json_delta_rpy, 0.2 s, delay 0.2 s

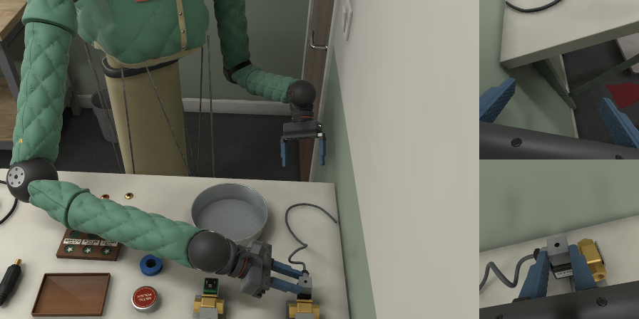R 933 -34 78, 51 75 -43, 82 -57 0, 27. L 564 255 -1, 64 -35 -68, -73 -56 -39, 110. Camera 1372 -424 989, -63 36 -69, 49 87 0

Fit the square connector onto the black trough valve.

{"right": {"position": {"x": -0.4, "y": 0.0, "z": 0.1}, "grip": 0.36}, "left": {"position": {"x": -0.6, "y": 0.1, "z": 0.2}}}
